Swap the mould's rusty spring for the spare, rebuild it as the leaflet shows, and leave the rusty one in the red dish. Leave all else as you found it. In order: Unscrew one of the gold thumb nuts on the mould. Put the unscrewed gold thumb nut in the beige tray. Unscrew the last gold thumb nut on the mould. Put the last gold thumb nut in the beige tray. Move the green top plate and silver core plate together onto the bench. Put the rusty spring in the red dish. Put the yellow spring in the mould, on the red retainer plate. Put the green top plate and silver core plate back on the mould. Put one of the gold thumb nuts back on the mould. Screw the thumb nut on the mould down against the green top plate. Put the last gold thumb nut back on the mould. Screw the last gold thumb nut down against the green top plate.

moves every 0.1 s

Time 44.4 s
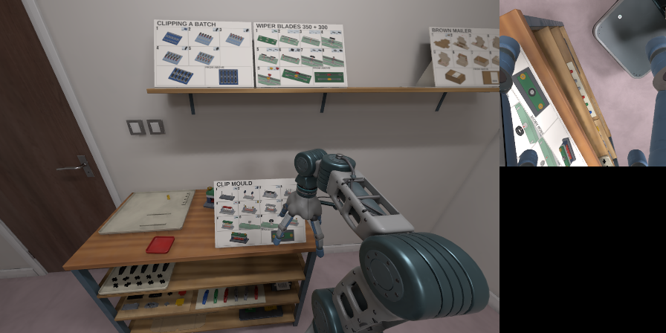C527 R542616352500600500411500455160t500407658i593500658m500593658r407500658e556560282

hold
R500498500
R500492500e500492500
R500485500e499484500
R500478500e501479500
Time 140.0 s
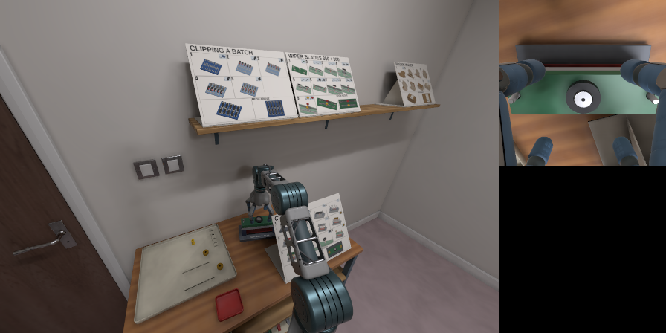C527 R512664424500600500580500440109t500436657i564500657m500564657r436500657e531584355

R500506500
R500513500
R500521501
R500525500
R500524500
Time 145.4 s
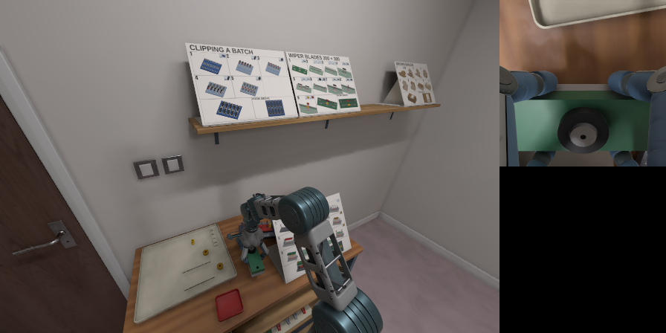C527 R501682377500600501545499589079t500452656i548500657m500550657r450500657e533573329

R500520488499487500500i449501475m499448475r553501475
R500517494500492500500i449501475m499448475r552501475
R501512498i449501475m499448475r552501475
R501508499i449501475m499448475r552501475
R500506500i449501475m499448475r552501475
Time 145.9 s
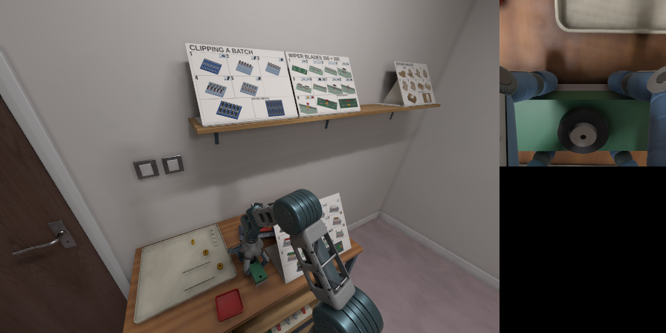C527 R501693374500600500532500595079t500452656i548500657m500550657r450500657e530577331

R500504500i449501475m499448475r552501475
R500501499i449501475m499448475r553501475
Ri449501475m498448475r553501475
Ri449501475m498448475r552501475
Ri449501475m498448475r552501475
R500503499t500525492i460501484m499458484r542501484
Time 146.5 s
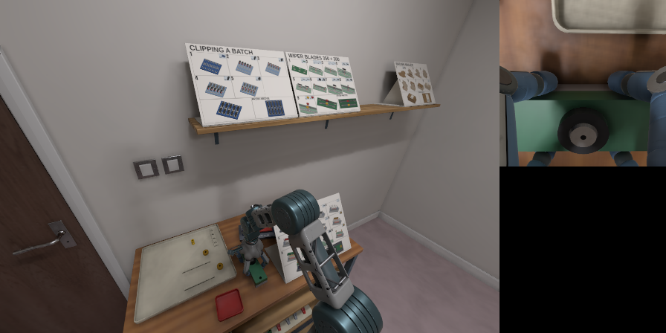C527 R501695374500600500532500595079t500452656i548500657m500550657r450500657e529578332

R500502499t500509498i485500497m499485497r515500497
Rt500499500i501500500m500501500r499500500
R500501500t500497500i503500500m500503500r497500500
R500498499t500496500i504500500m500504500r496500500
R500490499t500488501i512500500m500511500r489500500
R500480500t500487501i513500500m500512500r488500500
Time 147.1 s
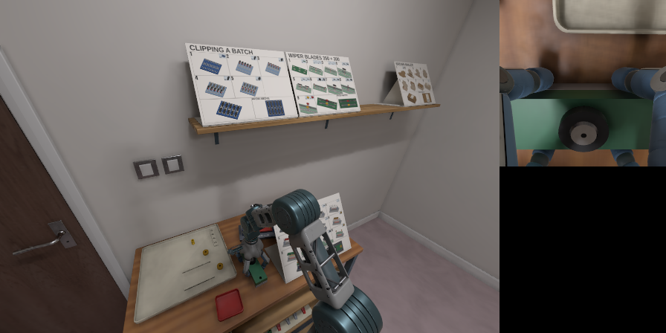C527 R501694374500600500532500595089t500447656i553500657m500555657r445500657e530577332

R500472500t500492501i509500500m500507500r492500500
R500467501t500499500i503500500m500501500r499500500
R498460503t500501500
R495453506
R490454514
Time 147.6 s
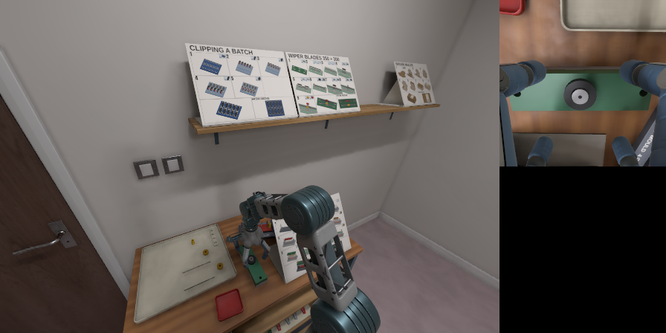C527 R500674375500600501532500595106t500437657i563500657m500563657r437500657e534569325

R485460522e496499505
R478471531e487508517
R473481538
R471491546
R472498550
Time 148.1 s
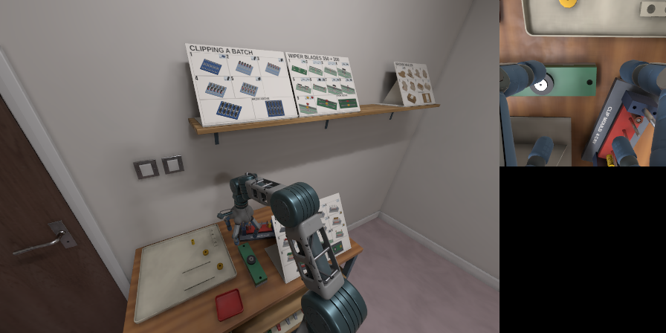C527 R489659393500600500532500595106t500437657i563500657m500563657r437500657e527573335

R484502548
R499503545
R518503539
R534503534
R546505528e521512513
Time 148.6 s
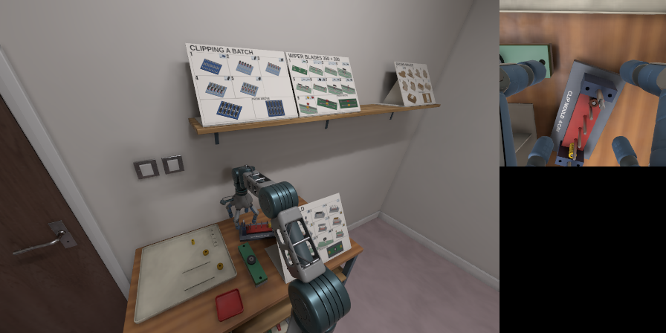C527 R492660415500600499532501595106t500437657i563500657m500563657r437500657e522582351

R551509523
R545518518
R532525513
R518526507
R508521503
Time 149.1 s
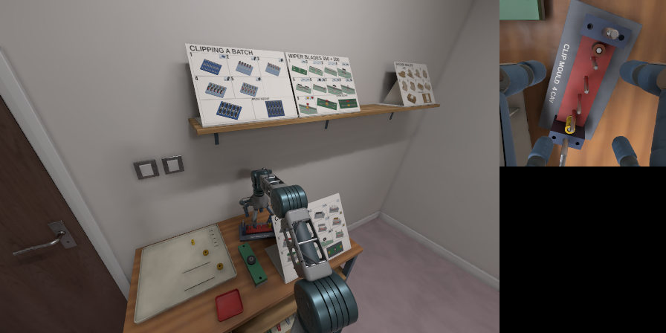C527 R512671423500600500532500595106t500437657i563500657m500563657r437500657e531588356

R502512501
hold
hold
hold
R500500500t500499501i503500501m500501501r497500501
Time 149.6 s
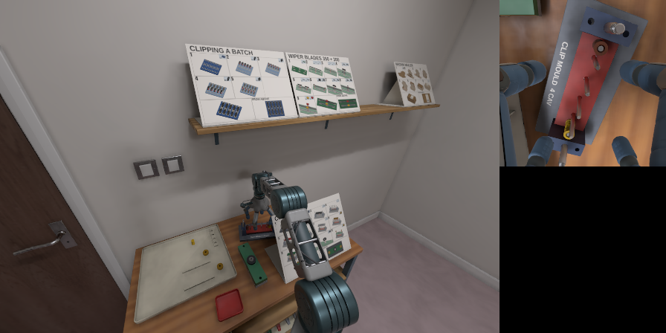C527 R512674424500600500532500595106t500437657i563500657m500563657r437500657e531589357

Rt500491502i515500501m500509502r484500501
Rt500481502i541500494m500520502r458500494
Rt500474500i550500486m500526500r451500487
Rm500522499r461500484
Rt500489498i521500488m500513498
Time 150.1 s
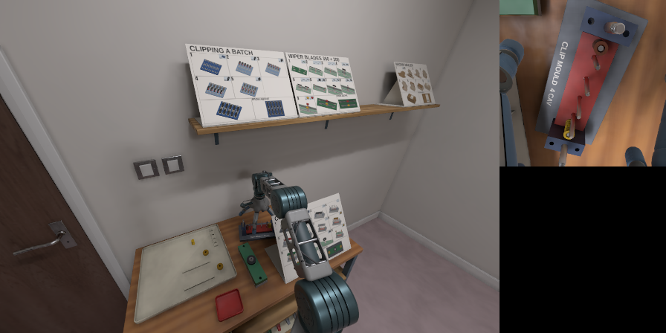C527 R512674424500600500532500595160t500409658i614500646m500591658r386500646e531589357

Ri511500492r488500491
Ri508500493r493500494
Rr495500496
R496497499500497500500t500512500m500488500
R488493498500493500500
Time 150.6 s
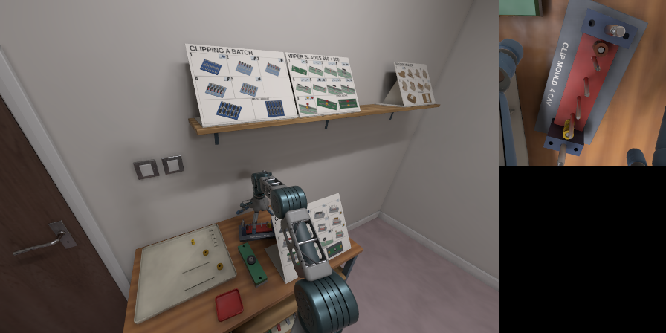C527 R511673424500600500530500596154t500414658i624500639m500587658r376500638e531589357

R477488497500488500500t500511500m500489500
R468484496500481500500t500511499m500490499
R468483496500480500500t500511500m500489500
R475486496500485500500t500511500m500489500
R485492498500492500500t500512500m500489500
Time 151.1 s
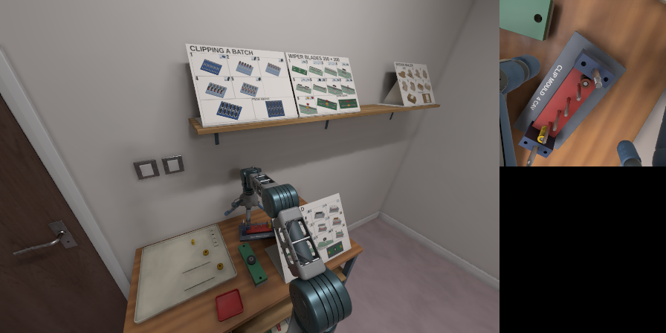C527 R497665422500600501501499600120t500432658i624500638m500571658r376500638e524587355

Rt500511500m500489500
Rt500511500m500489500
Rt500512500m500489500
R500500500t500512500m500489500
Rt500512500m500488500
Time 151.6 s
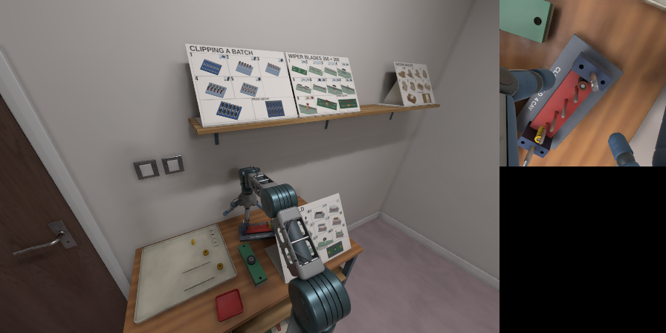C527 R496665422500600500500500600085t500451658i624500638m500555658r376500638e523587355

Rt500512500m500488500
Rt500513500m500488500
Rt500513500m500487500
Rt500513500m500487500
Rt500513500m500487500
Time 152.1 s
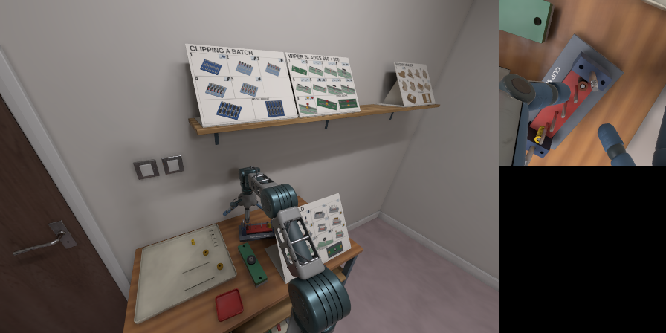C527 R496665422500600500500500600046t500471658i624500638m500536658r376500638e523587355

Rt500506500m500487500
Rt500503499m500490499
Rt500511495i499500501m500484493r501500501
Rt500503500i500500499m500495500r500500499
Rt500509496i499500501m500485493r501500501
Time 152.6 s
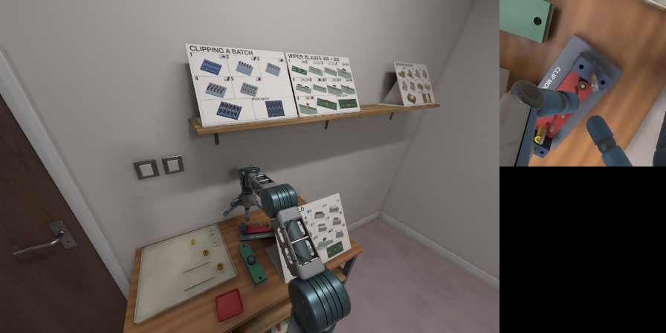C527 R496665422500600500500500600019t500481656i623500639m500519655r377500639e523587355

Rt500517490i495500504m500473483r505500504
R500504499t500501500i501500500m500499500r499500500
R500512499t500490506m500513508e501508502
R500521500t500489506m500514508
R500528500t500494503m500509505
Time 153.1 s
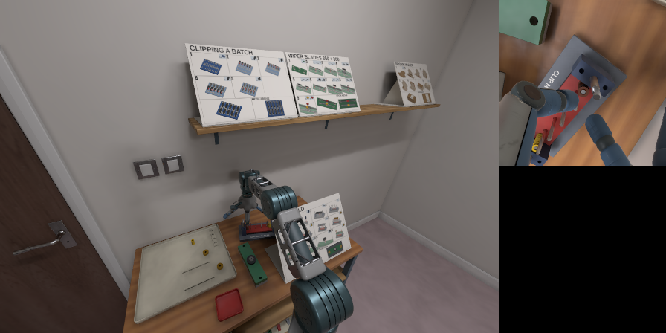C527 R496671422500600500501500600020t500480657i624500638m500519656r376500638e523589356

R500530500
R500525500m500502501
R500519500
R500515500
R500512500t500506500m500495500
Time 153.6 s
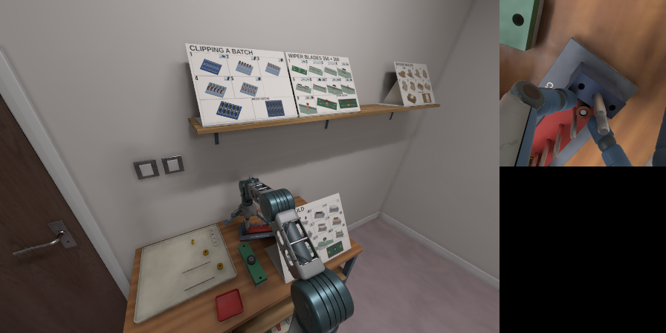C527 R496683422500600500500500600023t500479658i624500638m500521658r376500638e522593358

R500506500
Rt500506500m500495500
Rt500504500m500495500
R500500500t500503498i499500501m500495497r501500501
Rt500504497i496500504m500493496r504500504
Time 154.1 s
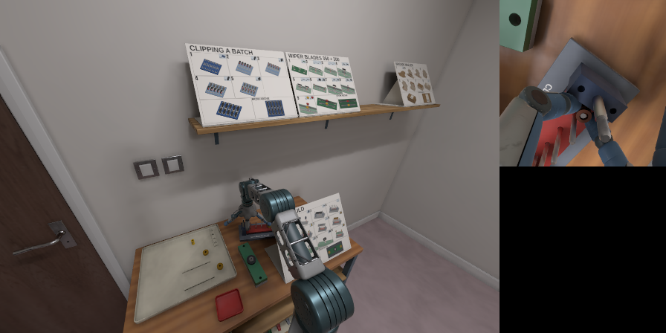C527 R496684422500600500500500600012t500485658i623500639m500516658r377500639e522594358

Rt500506497i494500505m500491496r506500505
Ri494500505m500492497r506500505
Ri495500504r506500504
Ri493500505r507500505
Rr507500505
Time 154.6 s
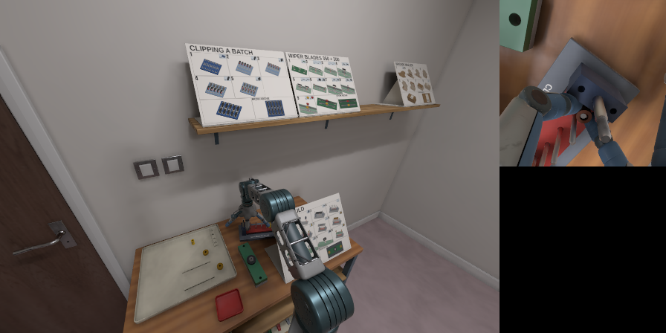C527 R496684422500600500500500600011t500486657i614500646m500516658r386500646e522594358

R500497500i494500504r506500504
R500489500i495500504r506500504
R500481500
R500476500
R498472499499499500500i503500498
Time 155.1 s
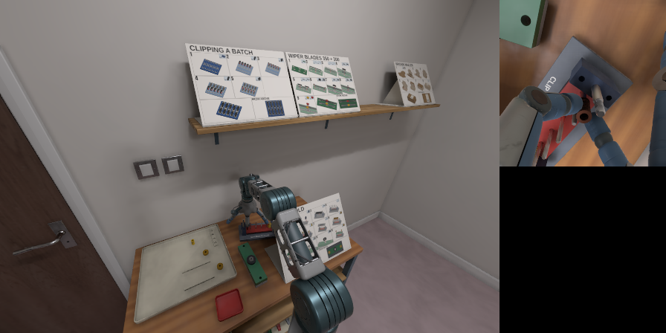C527 R496677421500600501500499600011t500486657i609500650m500516658r393500651e523591357

R495462498i506500496
R489459494500498500500e497488492
R482467488
R475482482500498500500
R470497476499498499500
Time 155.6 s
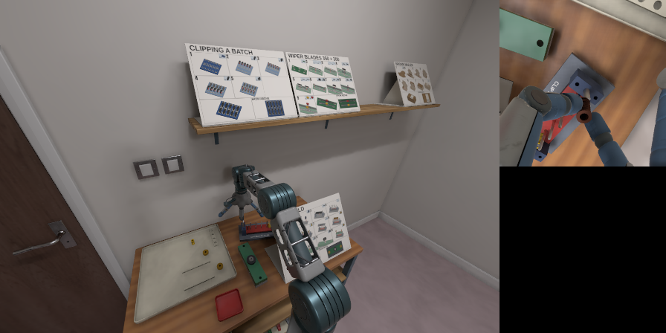C527 R489660417500600501497499600011t500486657i614500647m500516658r393500651e520584352

R471507466499498499500
R478513453499497500500
R486514443500496501500
R493514438500496501500
R498515437500496500500e513484462
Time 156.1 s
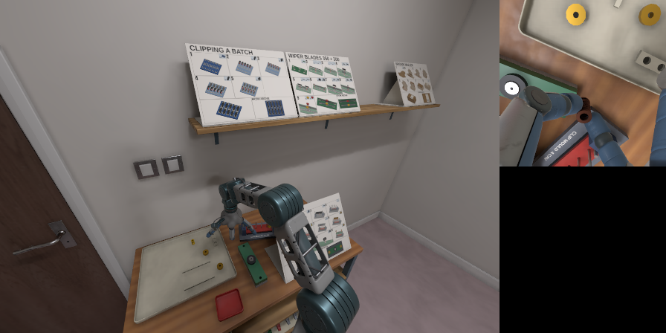C527 R479667388500600501491499600011t500486657i614500646m500516658r393500651e520576337

R501515437499496500500e513487465
R502514437499496500500e512487466
R503513437499496500500e511487467
R504514436499496500500e510490468
R505514436499497500500
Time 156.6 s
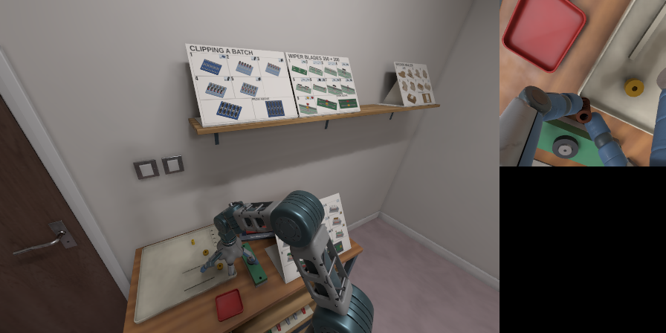C527 R480675354500600501484499599011t500486657i614500646m500516658r393500651e526569318

R505514439499497500500
R504514443499497500500
R504515452499498500500
R502516469499498500500t500504499m500491496
R501514484
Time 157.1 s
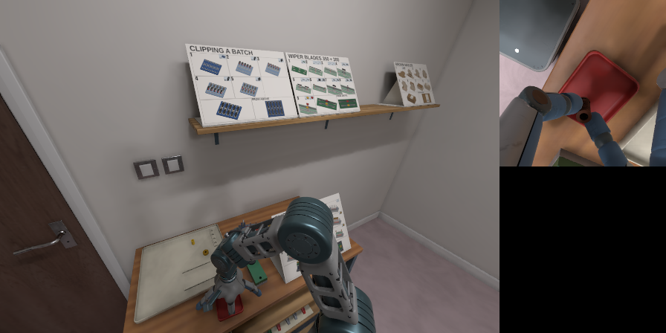C527 R482683330500600501480500598011t500486658i614500646m500516658r393500651e528566308

R500508494
hold
hold
hold
hold
